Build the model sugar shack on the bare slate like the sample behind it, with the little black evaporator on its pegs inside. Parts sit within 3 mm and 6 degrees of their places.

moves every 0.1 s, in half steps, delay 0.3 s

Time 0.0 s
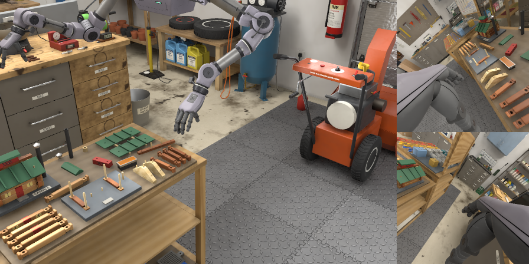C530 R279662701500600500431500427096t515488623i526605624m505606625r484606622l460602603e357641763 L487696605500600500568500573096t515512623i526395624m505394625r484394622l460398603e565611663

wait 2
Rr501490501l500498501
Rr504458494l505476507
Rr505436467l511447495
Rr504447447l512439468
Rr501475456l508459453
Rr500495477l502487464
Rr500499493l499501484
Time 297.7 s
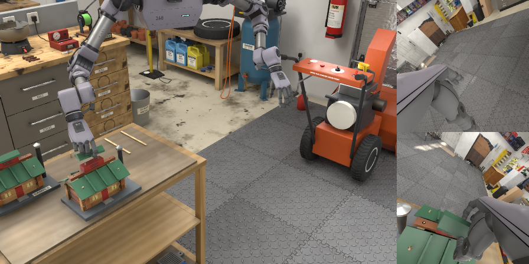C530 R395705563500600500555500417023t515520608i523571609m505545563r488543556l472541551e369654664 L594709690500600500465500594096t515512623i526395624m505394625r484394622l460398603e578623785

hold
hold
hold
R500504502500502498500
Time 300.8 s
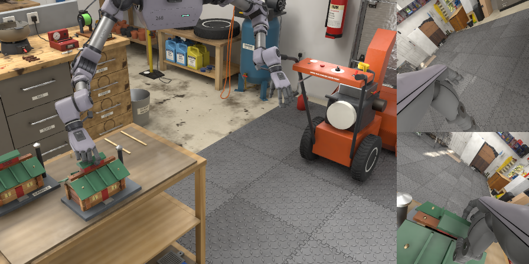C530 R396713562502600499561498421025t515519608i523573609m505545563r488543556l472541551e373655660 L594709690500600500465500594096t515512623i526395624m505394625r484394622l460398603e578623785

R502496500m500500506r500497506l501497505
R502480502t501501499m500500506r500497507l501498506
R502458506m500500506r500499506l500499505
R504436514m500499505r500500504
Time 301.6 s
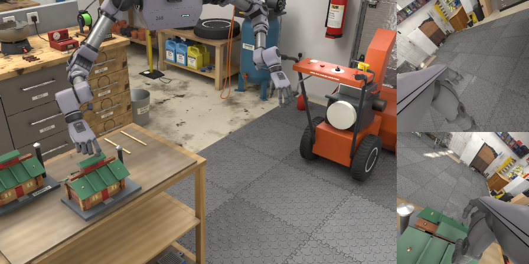C530 R397702564502600499561498421030t516515608i524577610m505544573r489540565l473538558e369653662 L594709690500600500465500594096t515512623i526395624m505394625r484394622l460398603e578623785

R509452520t500491510i501507509
R504474510t500491505i501508504
Rt500489501i501512501
Rt500490500
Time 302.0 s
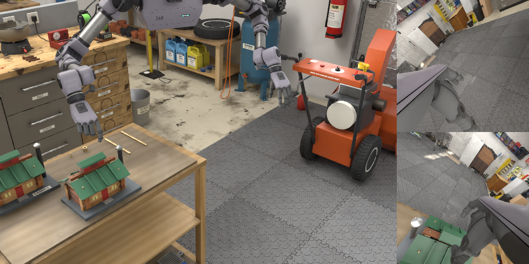C530 R399688570502600499561498421043t515507620i524586622m505544574r489540566l473538559e357645666 L594709690500600500465500594096t515512623i526395624m505394625r484394622l460398603e578623785

Rt500491499i501511499
Rt501494498
Rt500496499
hold
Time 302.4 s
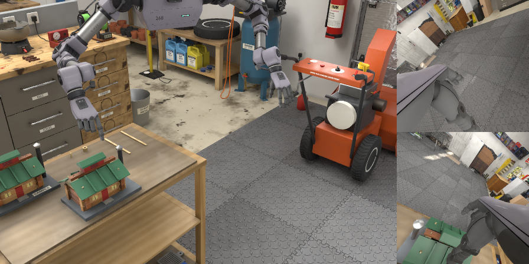C530 R400685571502600499561498421064t515493624i525600626m505544574r489540566l473538559e354642666 L594709690500600500465500594096t515512623i526395624m505394625r484394622l460398603e578623785

hold
hold
hold
hold
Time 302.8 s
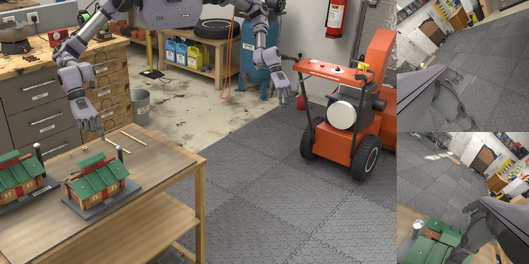C530 R400685571502600499561498421071t515488623i526605624m505544574r489540566l473538559e354643666 L594709690500600500465500594096t515512623i526395624m505394625r484394622l460398603e578623785

hold
hold
hold
hold
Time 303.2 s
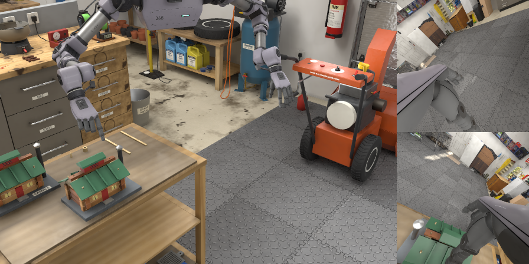C530 R400685571502600499561498421072t515488623i526605624m505544574r489540566l473538559e354643666 L594709690500600500465500594096t515512623i526395624m505394625r484394622l460398603e578623785

hold
hold
hold
hold
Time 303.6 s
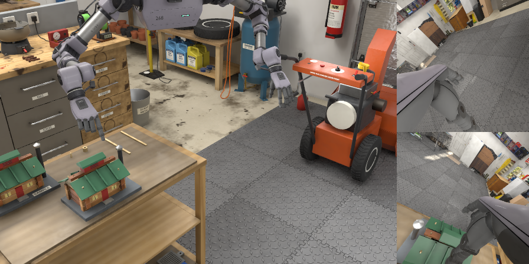C530 R400685571502600499561498421072t515488623i526605624m505544574r489540566l473538559e354643666 L594709690500600500465500594096t515512623i526395624m505394625r484394622l460398603e578623785

done
